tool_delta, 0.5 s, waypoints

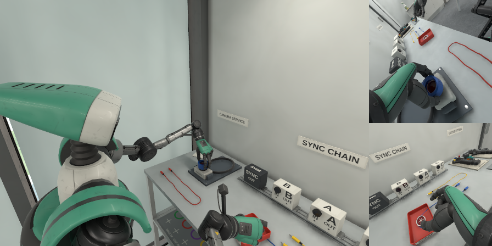R 204 580 538, 26 64 72, 94 -1 -33, 42, tips 15 8 124, 15 85 126, 7 44 74, -10 40 66, -22 39 59. L 77 633 993, -1 100 -1, -48 0 88, 53, tips 16 -11 124, 25 -79 125, 7 -80 126, -10 -43 56, -22 -42 51. Base. Camera 714, -2 36 93, 100 4 0

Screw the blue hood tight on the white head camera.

R500500500500500500499t501500500i500500500m500500500r500500499l500500500 L499501500501500386508t499504500i500495500m500496500r500500500l501500500 B500500500
